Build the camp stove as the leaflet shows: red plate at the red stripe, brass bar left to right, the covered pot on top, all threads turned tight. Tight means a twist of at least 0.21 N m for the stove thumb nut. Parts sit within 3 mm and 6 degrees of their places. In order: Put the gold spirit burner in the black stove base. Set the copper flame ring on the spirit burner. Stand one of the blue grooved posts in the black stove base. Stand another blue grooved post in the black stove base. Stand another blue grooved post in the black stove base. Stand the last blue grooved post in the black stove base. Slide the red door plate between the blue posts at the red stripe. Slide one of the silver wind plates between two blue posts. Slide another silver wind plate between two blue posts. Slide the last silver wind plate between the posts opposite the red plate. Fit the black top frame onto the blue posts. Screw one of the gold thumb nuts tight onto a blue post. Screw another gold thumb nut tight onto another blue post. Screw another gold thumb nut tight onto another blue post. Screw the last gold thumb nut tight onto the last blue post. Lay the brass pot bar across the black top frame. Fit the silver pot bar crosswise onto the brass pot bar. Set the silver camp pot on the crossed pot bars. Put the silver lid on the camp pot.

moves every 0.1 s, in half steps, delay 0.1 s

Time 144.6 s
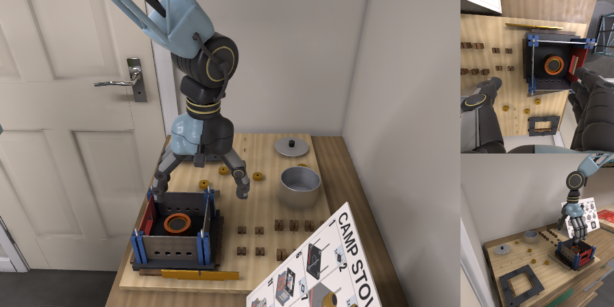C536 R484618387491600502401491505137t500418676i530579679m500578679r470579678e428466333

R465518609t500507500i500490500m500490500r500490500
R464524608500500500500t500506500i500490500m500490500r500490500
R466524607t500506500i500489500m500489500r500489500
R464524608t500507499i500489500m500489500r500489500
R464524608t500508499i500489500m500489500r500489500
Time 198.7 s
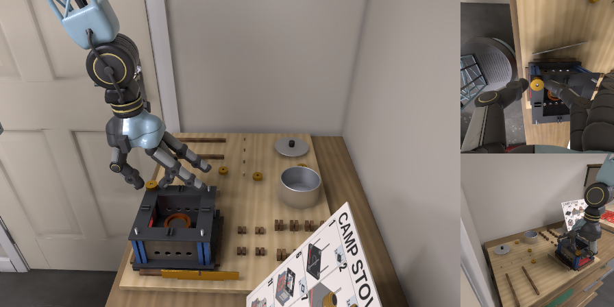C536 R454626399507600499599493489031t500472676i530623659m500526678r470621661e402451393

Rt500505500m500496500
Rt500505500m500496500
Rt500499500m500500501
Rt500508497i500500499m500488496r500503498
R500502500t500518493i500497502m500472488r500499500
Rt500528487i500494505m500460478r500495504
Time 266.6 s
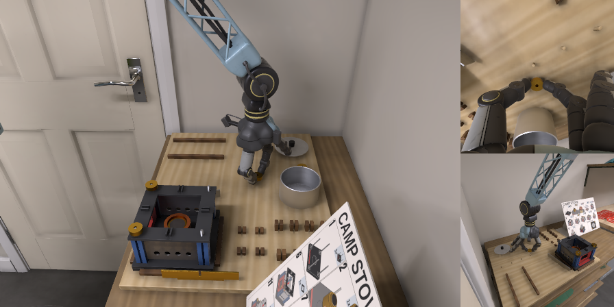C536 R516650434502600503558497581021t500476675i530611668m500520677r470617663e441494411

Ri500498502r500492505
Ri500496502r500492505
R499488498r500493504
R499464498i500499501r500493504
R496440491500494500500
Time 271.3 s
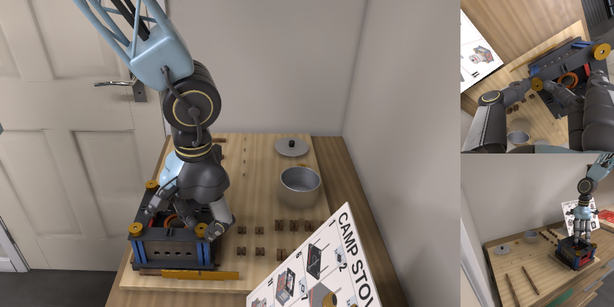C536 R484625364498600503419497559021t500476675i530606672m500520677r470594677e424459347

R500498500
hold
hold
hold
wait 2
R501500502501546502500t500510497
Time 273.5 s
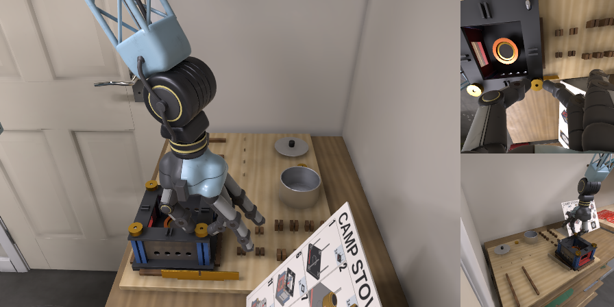C536 R485626364503600500596497471021t500476676i530606672m500520678r470594677e421460386

R500496500500604500500
R500496500500602500500
R500496500500600500500
R500496500500600500500e496532568
R500498500500600500500
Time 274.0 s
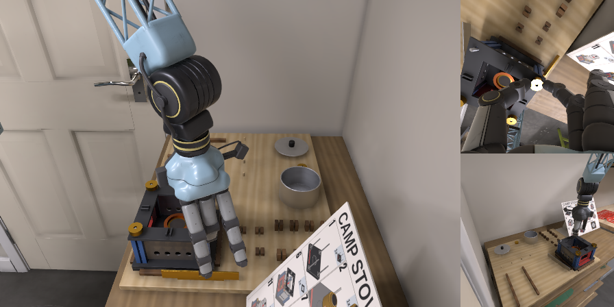C536 R485625364501600498535498406021t500476676i530606672m500520678r470594677e420466403

R500498500500600500500
R500498500500600500500
R500498500500600500500t500510496
R500498500500598500500e500540556
R501496502500596500500
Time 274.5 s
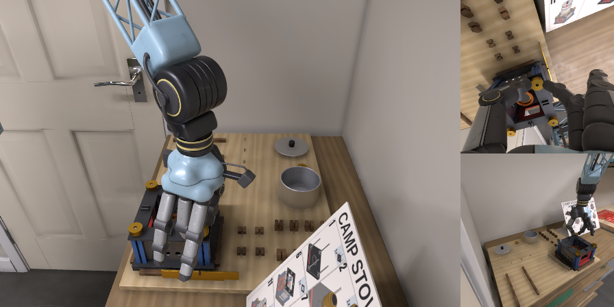C536 R485625364498600498448497414020t500477676i530606672m500521678r470594677e420475418

R501498502500596500500
R498498501501594502500t500508497m500486495
R498498501501568502500t500503499i500501499m500493498e502528529
R498498501500532500500t500499501i500501500m500499500
Rt500498501i500501500m500500499
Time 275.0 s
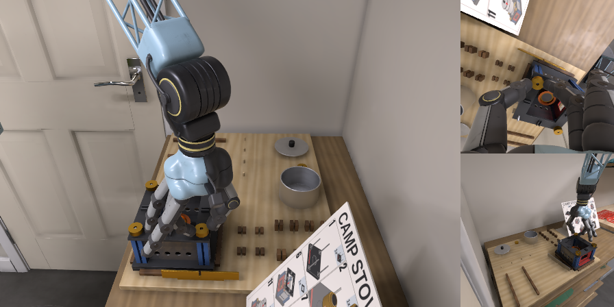C536 R485625364496600500404496471020t500478675i530605672m500522679r470594677e421484428

R500498500500498500500t500498500m500500499
R500500500500470500500t500498500m500500499
R500500500500434500500t500497500m500502500
R499500498500410500500t500494500i500504498m500506500r500506497
R499500498500402500500i500511492m500506500r500517491e497464460
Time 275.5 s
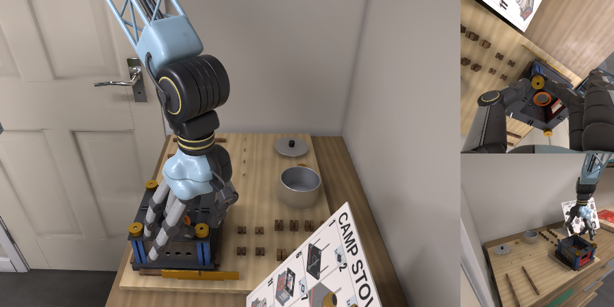C536 R485625364497600499417497445026t500475676i530605672m500525678r470594677e420482426

R499500498500400500500i500510493m500503500r500523486
R500498500498400501500i500511492
R500498500499400498500i500509492r500513490
R500500500500400500500r500509493
R499500498500400500500i500505496r500506495e500466444
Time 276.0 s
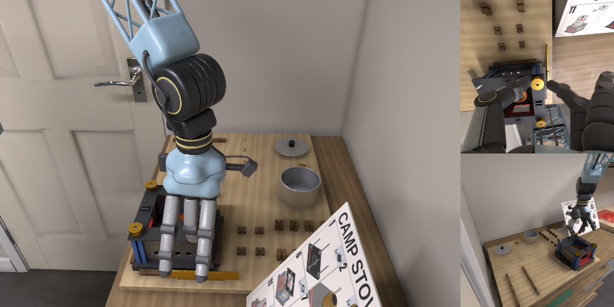C536 R485625364500600497490497400035t500470676i530619662m500529678r470620661e419472414

R500500497500402500500i500508493
R500500500500402500500
R499498498500400500500i500504496r500503497
R499500498500398500500
R499500498500398500500e501478439
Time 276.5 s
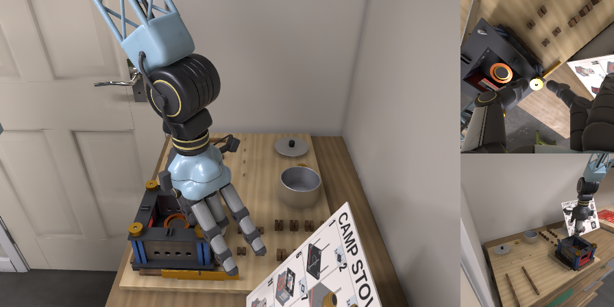C536 R485625364502600498572497430035t500470676i530624658m500529678r470621660e420464399

R500500500500396500500i500503497
R500500500500396500500i500505496
R500500500500396500500r500504496
R500500500500394500500i500502498
R500498500500392500500
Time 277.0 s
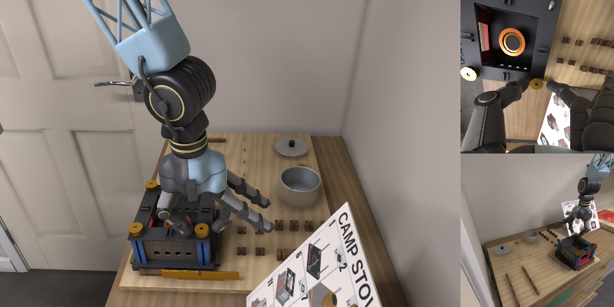C536 R485625364503600501599497516035t500470676i530625657m500529678r470622660e420459383

R499500498500390500500e505492441
R499500498500390500500
R500500500500388500500
R500500500500386500500
R500500500501386502500
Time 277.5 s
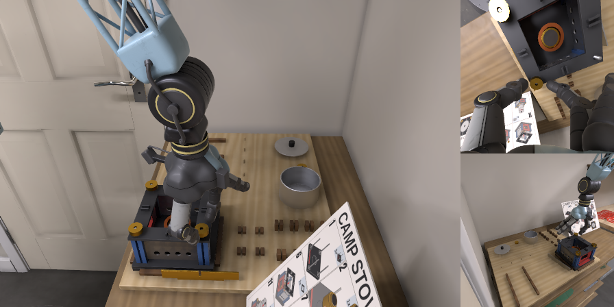C536 R485625364502600503549497587035t500470676i530624657m500529678r470622660e422457367

R500500500501386502500e507504447
R500500500500386500500
R500500500500386500500
R500502500500386500500
R500502500500386500500t500503500m500496499r500503497
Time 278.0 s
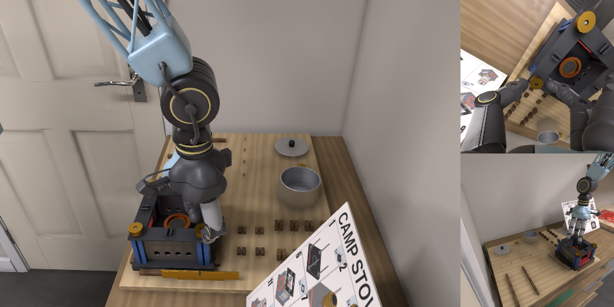C536 R485625364498600503451496587035t500470676i530624657m500529678r470622660e423458353

R498504501500386500500t500504500m500494499e506510455
R498502501500412500500t500504500m500495500
R500502500500456500500t500504500m500496500
R500500500500488500500t500504500m500496500
Rt500504500m500495500
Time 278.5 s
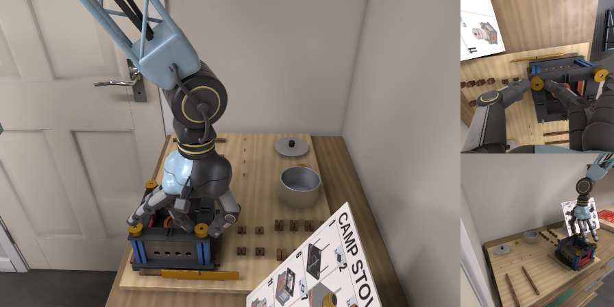C536 R485625364497600501403496523025t500475676i530624657m500523678r470621660e424460344

Rt500501500m500498500
R500500500500526500500t500505498i500496503m500492497r500501499
R500500500500568500500t500509497i500493506m500486495r500497502
R500500500500602500500t500510496i500492506m500485494r500494505
R500500500500614500500t500511497i500492506m500484495r500493505e495492549
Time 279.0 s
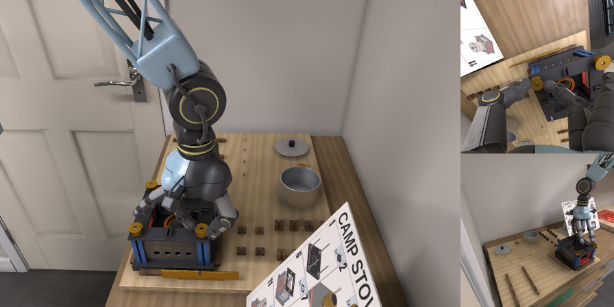C536 R485625364497600502414496551021t500476675i530620661m500520678r470616664e424460346

R500498500502616499500i500492506r500495503
R500498500502616499500i500492505r500496503
R500498500500616500500i500492505m500485494r500493504
R502500499501614502500i500492505e496496558
R501498502500614500500i500492505r500496502
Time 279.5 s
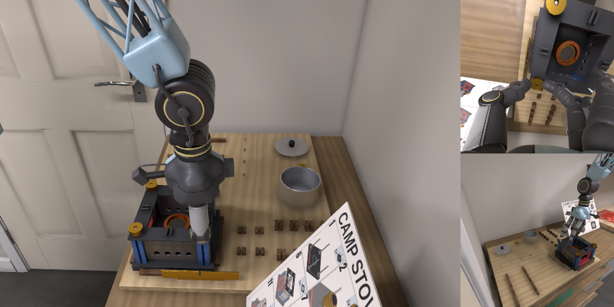C536 R485625364500600504501496600020t500476676i530607669m500520678r470606671e423458358

R500498500500614500500i500492505r500495502
R501498502500614500500i500492504r500495503
R501498502500612500500t500511496r500494503
R501498502500610500500
R501498502500608500500i500498501
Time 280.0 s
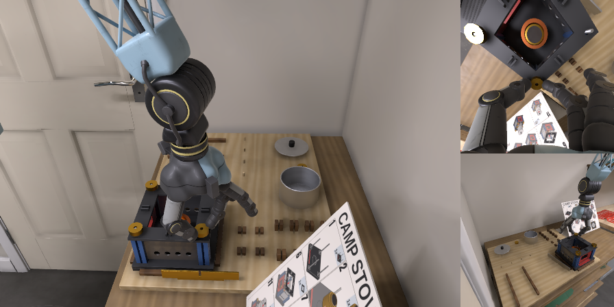C536 R485625364503600502585497552020t500476676i530596676m500520678r470599675e421458373

R501498502500608500500r500497501
R501498502500606500500e495514569
R501498502500604500500
R503498500500604500500
R503498500500604500500
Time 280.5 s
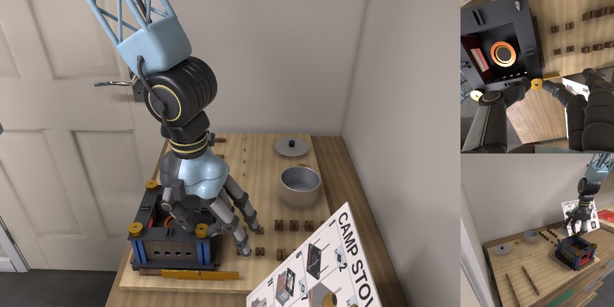C536 R485625364503600499592497460020t500476676i530595676m500520678r470595676e420461389

R503498500500602500500e496526571
R501498502500600500500
R501498502500600500500
R501498502500600500500
R503500500500600500500
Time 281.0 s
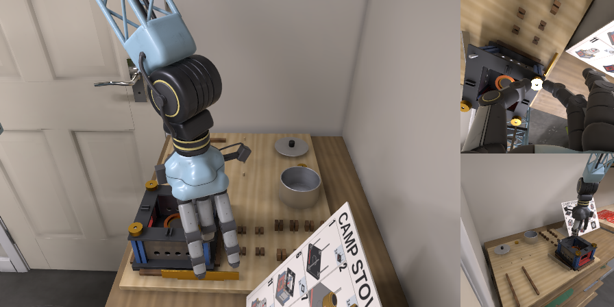C536 R485625364501600498533498406019t500477676i530595676m500520678r470595676e420467405

R501502502500598500500t500508497m500489496e502540562
R500504500501598502500t500502499i500504498m500497499r500504498
R498506501501600502500i500509495r500509496
R498508501501600502500t500501500i500510494m500495499r500510495
R497508502501598502500m500494499e506546551
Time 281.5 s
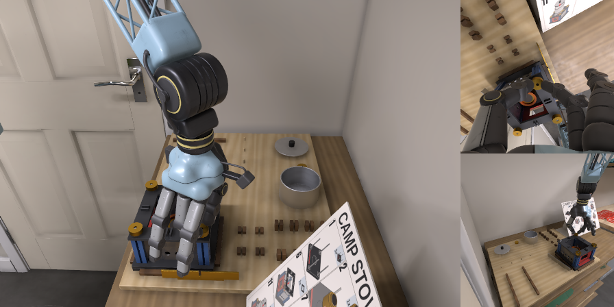C536 R485624364499600498447498415012t500481674i530599675m500517676r470599674e420476420

R498506504501596502500t500502500i500503499m500492498
R498508504501582502500i500502500m500493498
R500508503501546502500t500496501i500507496m500499500r500507495
Rt500490502i500515490m500507501r500515489
R500506503t500488502i500515489m500511502r500517487
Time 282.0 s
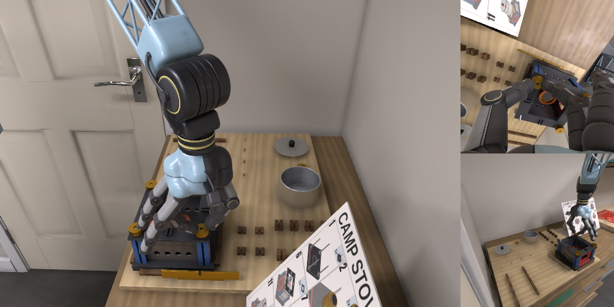C536 R485624364497600500404497472013t500481674i530610669m500518676r470609669e420485429

R498504501500482500500i500512490m500511502r500513490
R496504501500448500500t500494501m500511503r500506496
R498502497500418500500m500504501r500503498e497470470
R498500497500404500500m500500501
R499500498498400501500m500498500
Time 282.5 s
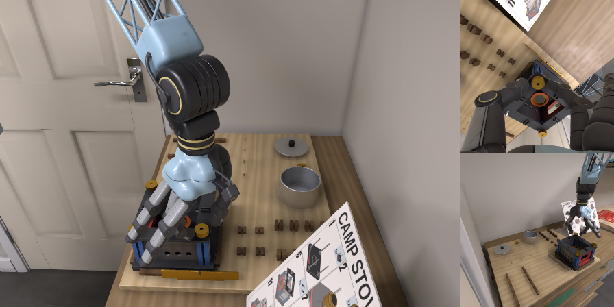C536 R485625364497600499422497437036t500470676i530624657m500530678r470625657e420481426

R498500501498400501500
R499500498500400500500e498462451
R499500498500400500500
R499500498500400500500
R500500500500402500500
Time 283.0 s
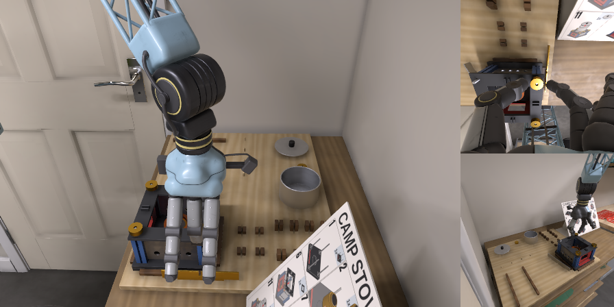C536 R485625364499600497501497400035t500470676i530625657m500528679r470625657e420472413

R500498500500402500500
R500498500500400500500e501470442
R499500498500398500500
R499502498500398500500
R499500498500398500500
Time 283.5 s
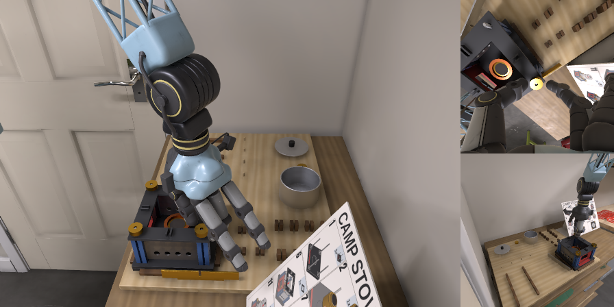C536 R485625364502600498579497439035t500470676i530625657m500528679r470625657e420464398

R500498500500396500500e502482436
R500498500500396500500
R500500500500394500500
R500500500502392499500
R499500498500392500500e506492438
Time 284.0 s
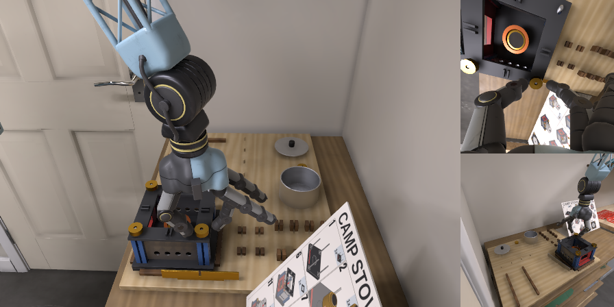C536 R485625364503600501596497528035t500470676i530625657m500528679r470625657e420459381

R499500498500392500500
R500500500500388500500
R502500499500386500500e508500441
R502500499500386500500
R498502501501386502500
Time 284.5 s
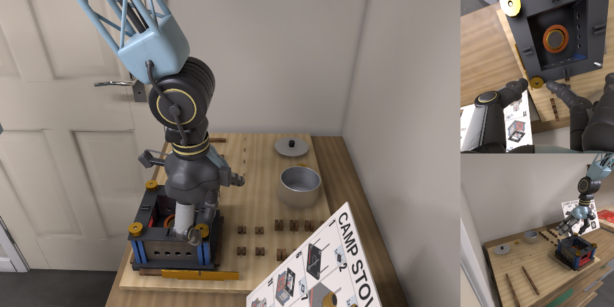C536 R485625364501600504528496596035t500470676i530625657m500528679r470625657e422457366

R498502501501386502500
R499500498500386500500e506506455
R500500500500386500500
R500502503500386500500t500503500m500497500
R500504500500386500500t500505500m500494500
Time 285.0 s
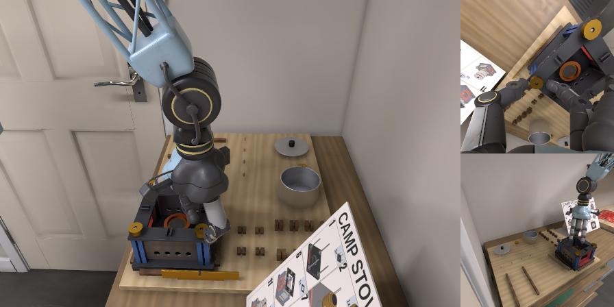C536 R485625364497600503432496574035t500470676i530625657m500528679r470625657e423459353

R500504500500398500500t500505500m500494500
R500500500500436500500t500505500m500494500
R500500500t500505500m500494500
Rt500501500m500497499
Rt500505498i500497503m500491496r500498502
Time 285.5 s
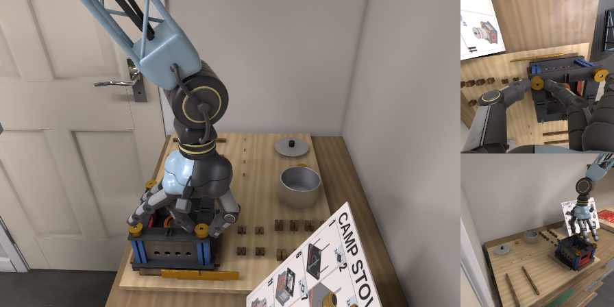C536 R485625364496600501403496523024t500475676i530625657m500522679r470625657e425461344

R500500500500512500500t500509497i500494505m500485494r500494505
R500500500500550500500t500511496i500493506m500483493r500491508
R500500500500590500500t500510496i500492506r500492506e494492542
R500498500500612500500i500492506m500483494r500492506
R500498500500616500500t500510497i500492506r500492506
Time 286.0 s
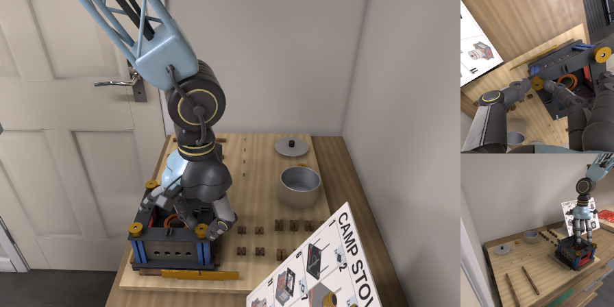C536 R485625364497600503421496562021t500476676i530616664m500521678r470616665e424460348

R500498500500616500500i500492505r500492505
R500498500500616500500i500492505r500492505
R500498500500614500500t500511496i500492505r500494504e494494555
R500498500500614500500i500492505r500493504
R500498500500614500500i500492504r500495503
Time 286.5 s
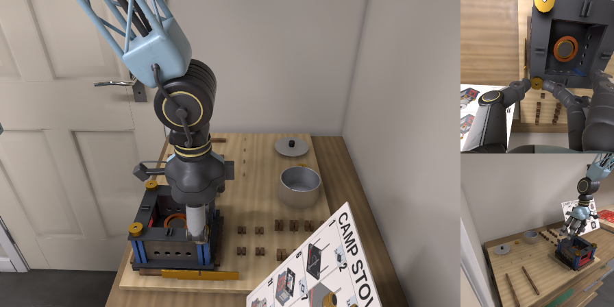C536 R485625364500600504513496599020t500476676i530604672m500520678r470605672e423458360

R500498500500614500500
R500498500500612500500i500496502r500498501
R501498502500610500500i500497501e492504566
R501498502500610500500
R501498502500610500500
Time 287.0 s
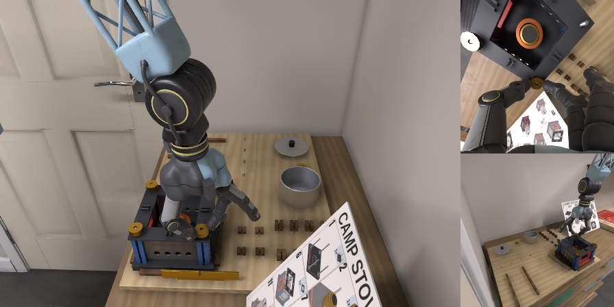C536 R485625364503600502591497542020t500476676i530596676m500519678r470600675e421458375

R501498502500608500500
R501498502500604500500
R501498502500604500500e495518572
R501500502500604500500
R501500502500602500500
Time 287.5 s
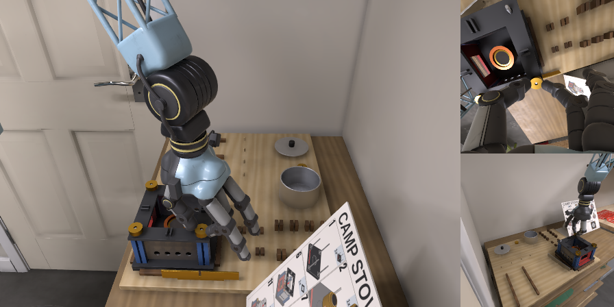C536 R485625364503600499586497450018t500476676i530595676m500518677r470599675e420461391

R501502502500600500500t500508497i500501500m500492497
R501502502500600500500t500504499i500506497m500497499r500503498
R500506500500600500500i500510495m500497500r500506496e502538569
R498506501501600502500i500511494r500508495
R498506501501600502500t500502500i500509495m500496499r500507496
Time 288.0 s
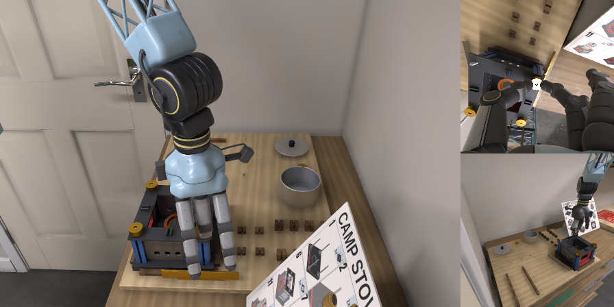C536 R485624364501600497514497401012t500480674i530602672m500516676r470603672e419468408

R498508501501600502500t500503499i500504498m500494498r500503498
R498506501501598502500i500501500m500493498e505546556
R498506501501596502500t500504499i500498501m500492497r500498501
R498508504501596502500t500504499i500496502m500491497r500497502
R498508504501596502500t500504499i500495502m500489496r500495503
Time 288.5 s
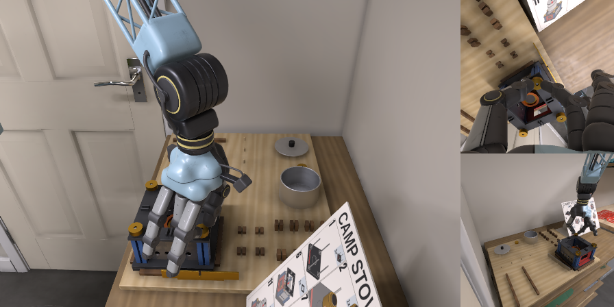C536 R485624364498600498439497421011t500482674i530608670m500516677r470607670e420478422

R498506504501592502500i500496502m500488496r500495503
R499506506501564502500t500501500i500502499m500492497r500501499e505532529
Rt500492502i500513492m500502500r500512492
Rt500486502i500519487m500510501r500516489
R500504500500494500500t500486503i500517487m500511502r500516489
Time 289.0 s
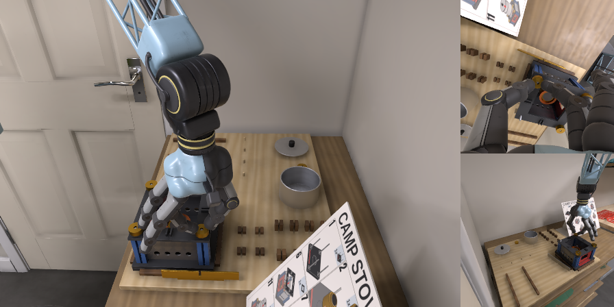C536 R485624364497600499404497473010t500483673i530607670m500517676r470607670e420486430

R497504500500466500500t500491501i500510492m500512502r500511492
R496504498500432500500r500506495
R499500498500410500500t500498500m500502500
R499500498498404501500m500499500r500501499e498464461
R499500498498402501500r500503497
